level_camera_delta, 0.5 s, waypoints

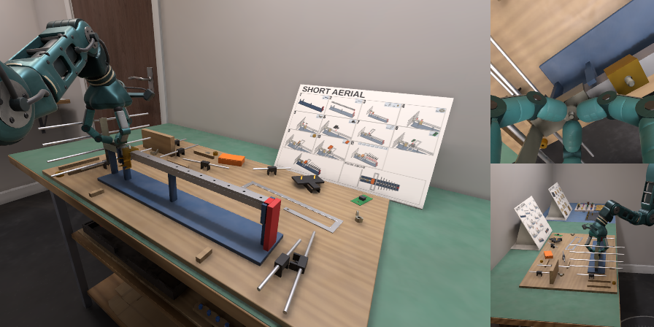R -321 201 588, 0 100 2, -13 2 -99, 12, tips 0 -15 136, 12 7 136, -12 7 136. Base. Camera 315, 2 38 93, 100 -5 0

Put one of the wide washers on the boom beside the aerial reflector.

R500500500499500501503t500498500i501501500m499501500 B500500500
